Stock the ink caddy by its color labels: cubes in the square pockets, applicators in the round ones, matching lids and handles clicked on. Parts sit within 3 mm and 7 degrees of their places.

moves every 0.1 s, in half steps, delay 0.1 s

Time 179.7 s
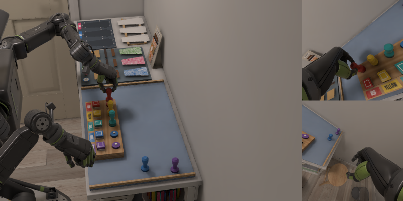C539 R447760485501600500600499502026t515518624i515576626m506543574r490540566l478539559e375745435 L459786618501600500401501485010t515471624i515436625m507455563r490458556l478459551e401743685

hold
L498508501
L498514501501500497500
L498514501
L498512501
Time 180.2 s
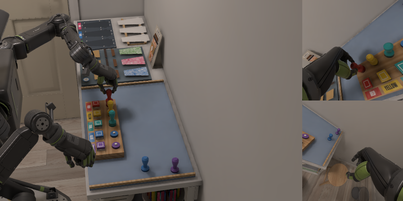C539 R447760485501600500600499502026t515518624i515576626m506543574r490540566l478539559e375745435 L459788618502600500401502485010t515471624i515436625m507455563r490458556l478459551e401744685

L500510500
L499508503
L499506503
hold
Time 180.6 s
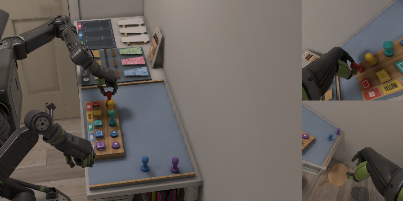C539 R447760485501600500600499502026t515518624i515576626m506543574r490540566l478539559e375745435 L459790618502600500401502485010t515471624i515437625m507455563r490458556l478459551e402745685

hold
L499502503
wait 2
Lt501494498i501506498
L499500503t500499500i500501500
L499498503t500502500i500498500
L499496503t500504500i500496500
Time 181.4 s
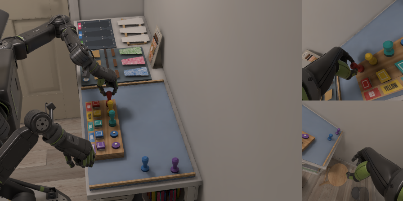C539 R447760485501600500600499502026t515518624i515576626m506543574r490540566l478539559e375745435 L459790618502600500401502485011t515472624i515436625m507455563r490458556l478459551e401745685

L498482501t500510500i500490500m500500502r500501502l500501502
L498468501i500490500m500501507r501503503l500501504
L489468500499502507500i500493500m500502507r500501506l500501503
L478474499496500515500i500498500m500501507r500500504l501501505
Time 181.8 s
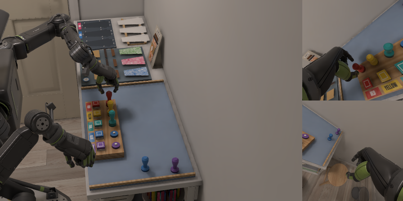C539 R447760485501600500600499502026t515518624i515576626m506543574r490540566l478539559e375745435 L459786618502600500401502485025t515480624i515426625m507456567r490460559l478460554e402744685

L473484499495500518500m500500505r500500503l501501504
L476492500496500517500r500500502l501501504e497486503
L485502500r500500502l500500502
L494510501r500500502
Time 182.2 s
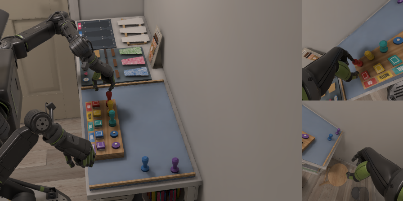C539 R447760485501600500600499502026t515518624i515576626m506543574r490540566l478539559e375745435 L453783617490599497402489485026t515482624i515425625m507456573r490460563l479461559e401741685

L496518502r500500502
L496522502r500500502
L495530502
L495536502i500497501m499500501
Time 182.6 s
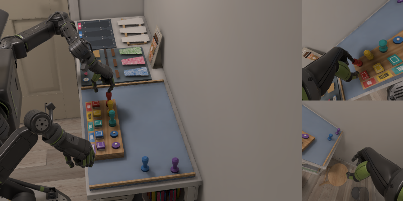C539 R447760485501600500600499502026t515518624i515576626m506543574r490540566l478539559e375745435 L453785617492600497402491485025t515482624i515427624m507456574r490460566l478461559e401741685

L493540503i500496502
L491544504i500494502
Li500493503
hold
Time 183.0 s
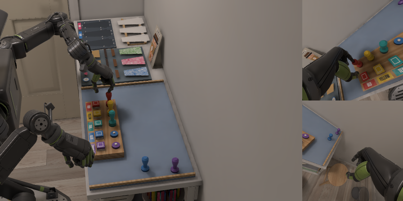C539 R446759485501600500600499502026t515518624i515576626m506543574r490540566l478539559e375745435 L454785617495600497401495485025t515482624i515429624m506456574r490460566l478461559e400742686

Li499492503
Li499491503
R506500504 L492540501i499490503
R514502511 L493516503i499489502
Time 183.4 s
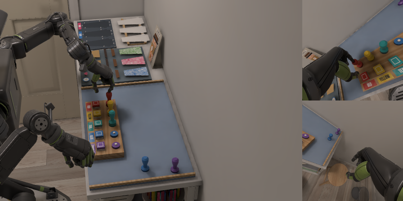C539 R446760485501600500600499502026t515518624i515576626m506543574r490540566l478539559e375745435 L454785617496600497401495485025t515482624i515428625m506456574r490460566l478461559e400742686

R524504520500498500500 L493494505
R535514530 L497484508i500492501
R544522540500496500500 L493478514i500497500
R554530548 L481474530501498502500i500505499
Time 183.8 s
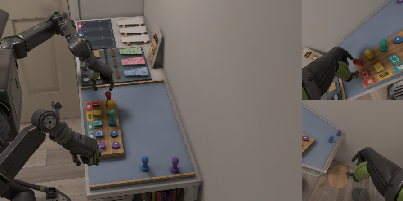C539 R453762490501600500600499504026t515518624i515576626m506543574r490540566l478539559e380743435 L452782618490599497402490485030t515482624i515417627m506456574r490460566l478461559e401741686

R562536556499496498500 L466472548499496498500i500507498
R564540561499494498500 L457470562501496497500i500506499
R567542562499494498500 L451468572501494497500e417490545
R566542561502494499500 L448466575500494496500e405488542
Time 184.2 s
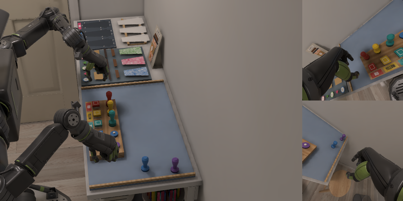C539 R467771502501600500600499508026t515518624i515576626m506543574r490540566l478539559e396741439 L445776629491600498402491482027t515482624i515424625m506456574r490460566l478461559e391739692

R565540559502494499500 L448466575500496496500
R564540557499496498500e572502540 L448466575501496497500
R567542558499496498500e569502542 L448468575503494497500
R567542558499494498500 L448470575502494495500
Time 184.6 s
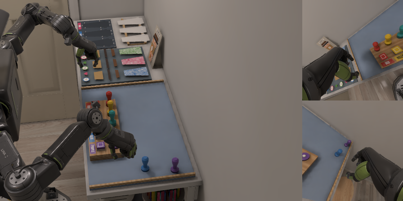C539 R483782517500600500599500512026t515518624i515576626m506543574r490540566l478539559e417742450 L432769648495600498403495478027t515482624i515424626m506456574r490460566l478461559e363739701

R564542555501494497500 L450468575500494496500
R557540549 L447468573501494497500
R548534540500498500500 L449470573501496497500
R534524527500498500500 L455474566501496497500
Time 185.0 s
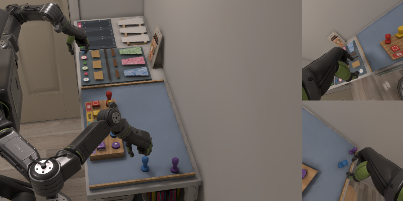C539 R495790527500600500599500515026t515518624i515576626m506543574r490540566l478539559e426744458 L423763662498600499403498474027t515482624i515424626m506456574r490460566l478461559e346741702

R520516515501498497500 L461480554501496497500
R509508505 L470488537501496497500
R503502501 L482492523
L491496510
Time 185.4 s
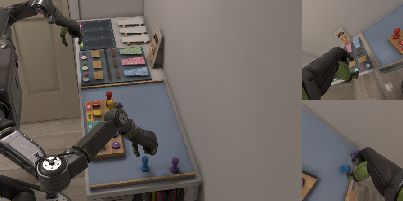C539 R499793530501600500599499516026t515518624i515576626m506543574r490540566l478539559e431746463 L415759673501600499404501471027t515482624i515424626m506456574r490460566l478461559e331744699

L497498503
hold
hold
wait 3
R497498497 L500500496
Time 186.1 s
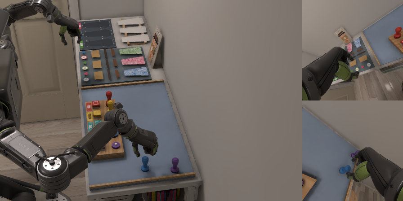C539 R499793530501600500599499516026t515518624i515576626m506543574r490540566l478539559e431746463 L415759674501600499404500471027t515482624i515424626m506456574r490460566l478461559e329745698

hold
hold
hold
R497506497
R496516495498500501500
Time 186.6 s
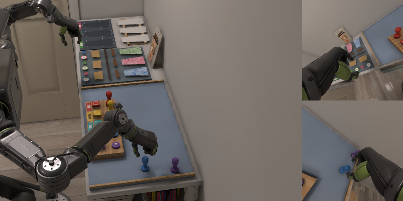C539 R499793530501600500599499516026t515518624i515576626m506543574r490540566l478539559e430746462 L415759674501600499404500471027t515482624i515424626m506456574r490460566l478461559e329745698

R497524497
R497526499
R499520498
R499512498
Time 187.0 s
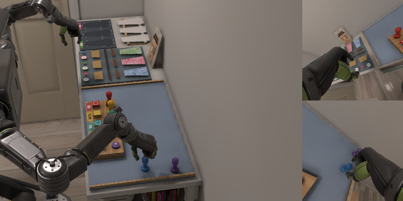C539 R498798529501600499599499516026t515518624i515576626m506543574r490540566l478539559e430748462 L415759674501600499404500471027t515482624i515424626m506456574r490460566l478461559e329745698

hold
hold
hold
Rt500512500i500486500
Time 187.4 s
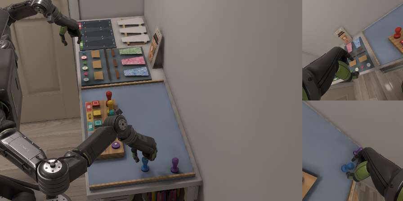C539 R498800529501600499599499516026t515518624i515576626m506543574r490540566l478539559e430749462 L415759674501600499404500471027t515482624i515424626m506456574r490460566l478461559e329745698

hold
Rt500512500
Rt500504500i501494500
Rt500503499i501493498
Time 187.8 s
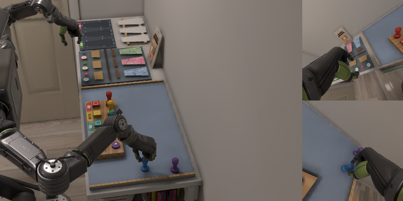C539 R498800529501600499599499516011t515528625i515565626m506543574r490540566l478539559e430749462 L415759674501600499404500471027t515482624i515424626m506456574r490460566l478461559e329745698

Rt501507497i502487496m500500497r500501498l501500498
R500500500t501514495i502484494r500500497
Rt501516495i502486495m500500497r500500497l501500497
R498492501i502486496m500500497r500500497
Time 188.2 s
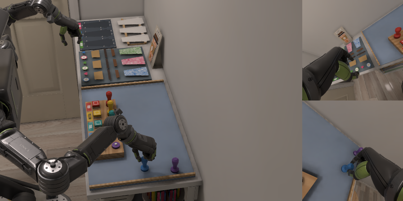C539 R499800530501600499599499516010t515527624i515561625m506543572r490540564l479539558e430749462 L415759674501600499404500471027t515482624i515424626m506456574r490460566l478461559e329745698

R495482502m500500497r500500497l500500498
R487472515m500500497r500500497l500500498
R473470534
R460468553i503485495m500500497r500501497l500501498
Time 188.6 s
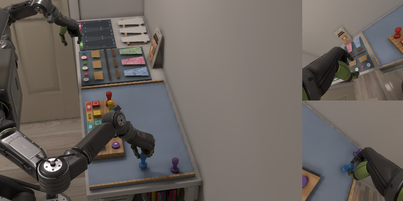C539 R496796532501600499599499516010t515528624i515562626m507544569r490540560l479539555e431747463 L415759674501600499404500471027t515482624i515424626m506456574r490460566l478461559e329745698

R448470566
R441474574m500500497r500501498l500501498
R439478575e531486541
R439480575t502514497m500500497r499501498l500501498e532484547
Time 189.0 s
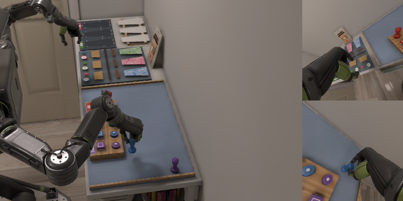C539 R485790547501600499599499516010t515528624i516562626m507544565r490541558l478541553e435745469 L415760674501600499404500471027t515482624i515424626m506456574r490460566l478461559e329745698

R439480575e533486555
R444482571e531488556
R451488563t502515496m500501499r500502499 Le502504499
R462492547502500499500
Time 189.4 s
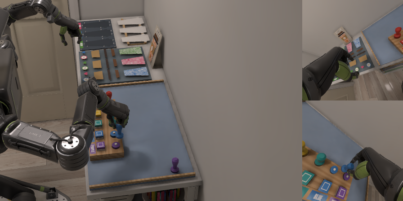C539 R472786563501600499599499516010t516528624i516562626m507544563r490542556l478541551e442742481 L415759674501600499404500471027t515482624i515424626m506456574r490460566l478461559e329744698

R473498529
R485498515
R494500507
R498500501
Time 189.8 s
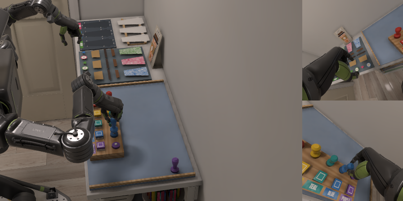C539 R467786570502600500599498516010t516528624i516562626m507545562r490543556l478541551e445742488 L415760674501600499404500471027t515482624i515424626m506456574r490460566l478461559e330745699

hold
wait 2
R498504496498500501500
R500508496496500502500
R501510497
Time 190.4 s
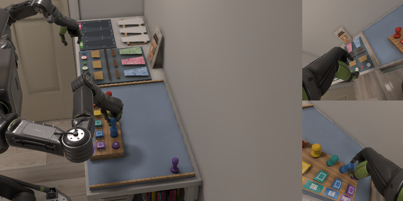C539 R467787570501600500599499516010t516528624i516562626m507545562r490543556l478541551e446742489 L415760674501600499404500471027t515482624i515424626m506456574r490460566l478461559e330745699

R499510498
R499510498
R499508498
R499504498
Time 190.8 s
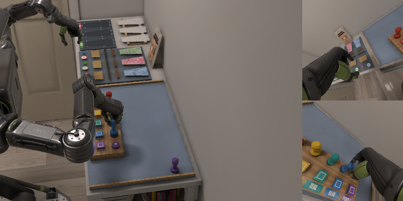C539 R468789570501600498599500516010t516528624i516562626m507545562r490543556l478541551e446743489 L415760674501600499404500471027t515482624i515424626m506456574r490460566l478461559e330745699

R499502498
hold
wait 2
Rt501508498i500492498
R499498498t500499500i500499500
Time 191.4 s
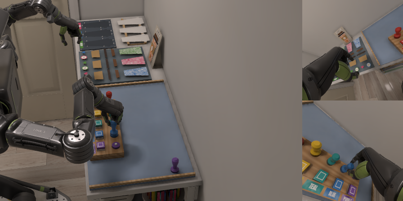C539 R468790570501600498599500516010t516528624i516562626m507545562r490543556l478541551e446744489 L415760674501600499404500471027t515482624i515424626m506456574r490460566l478461559e330745699

Rt500498500i500502500
R499494498t500496500i500504500
R499482498t500491500i500512499m500500502r500499502l500499501
R497470497500500500500t500489500i500513499m500499507r500496503l501497503
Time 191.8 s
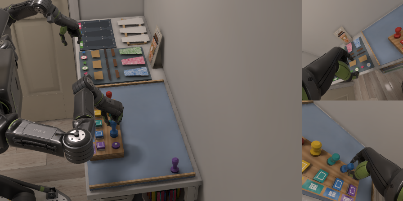C539 R468790570501600498599500516014t516525624i516564626m507545562r490543556l478541551e446743489 L415760674501600499404500471027t515482624i515424626m506456574r490460566l478461559e330745699

R488470497501500506500t500495500i500508500m500498508r500499505l501498505
R478476494499500513500m500499507r500499504
R473486494500500515500i499500500m500500505r500500506l500500502
R473494494500500515500t499501500l500500502
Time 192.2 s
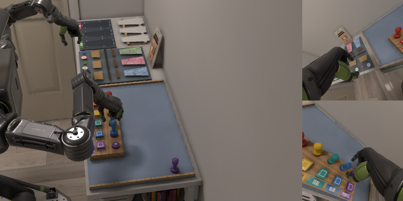C539 R465784569496600498599505516027t516517624i516576626m507543570r490541560l479539555e446740489 L415760674501600499404500471027t515482624i515424626m506456574r490460566l478461559e330745699

R482502495r500500504
R494508496m499500501r500500502l501500502
R499514498
R498522496m500500501l500500502
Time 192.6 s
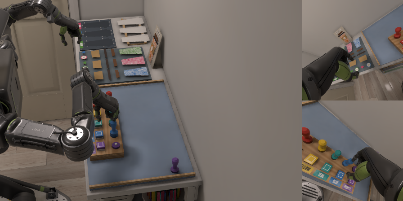C539 R461784569489599498598511516026t515518624i515575625m506543573r490540565l478539558e445740489 L415760674501600499404500471027t515482624i515424626m506456574r490460566l478461559e330745699

R497530497
R496536495l500500501
R494540496
R493542494i500504502
